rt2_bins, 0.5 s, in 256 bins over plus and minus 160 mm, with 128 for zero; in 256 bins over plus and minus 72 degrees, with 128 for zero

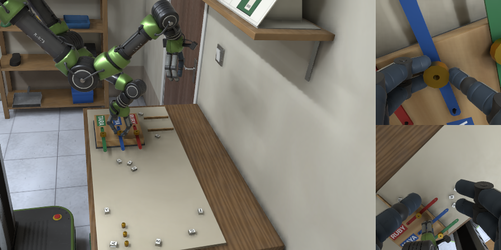R 664 -276 438, 10 -14 -99, -60 -80 5, 36, tips 0 -27 145, 12 26 146, -12 26 146. L 478 -72 77, 0 -1 -100, -90 43 0, 18, tips 0 18 145, 12 -16 146, -12 -17 146. Base. Camera 322 -1465 957, 28 82 -51, 96 -27 10

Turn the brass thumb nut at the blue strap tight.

0 128 128 128 128 128 128 182 128 128 128 128 128 128 128 128 128 129 129 128 128 128 23 249 128 128 128 128 128 128 128 128 128 128 128 128
